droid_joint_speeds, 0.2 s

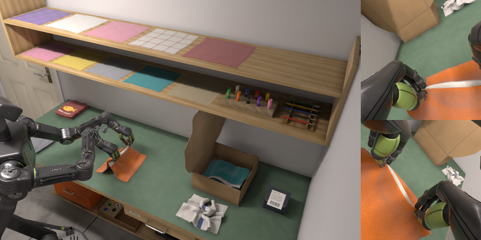R joints 75 -5 -88 79 34 -102 102, 519 81 112, 9 -5 -99, 91 -40 10, 0, tips 17 44 122, 21 58 125, 5 56 124, -12 52 122, -28 55 109. L joints 43 19 -17 83 38 -77 -9, 623 179 116, 9 -6 -99, -88 45 -11, 2, tips 16 -42 122, 20 -59 125, 4 -58 124, -13 -54 122, -28 -55 109. Torso joints 441. Base. Camera 430 -1365 1384, 27 77 -58, 94 -33 0

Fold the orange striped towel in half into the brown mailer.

[0.30, 0.05, -0.06, 0.15, 0.26, -0.04, 0.00, 1.00, 0.000, 0.000, 0.000, 0.000, 0.000, 0.000, 0.000, 0.000, 0.000, 0.000, 0.000, 0.000, 0.000, 0.000, 0.000, 0.11, 0.01, 0.04, 0.16, -0.02, -0.19, 0.17, 1.00, 0.000, 0.000, 0.000, 0.000, 0.000, 0.000, 0.000, 0.000, 0.000, 0.000, 0.000, 0.000, 0.000, 0.000, 0.000, 0.001, 0.000, 0.000, 0.00]
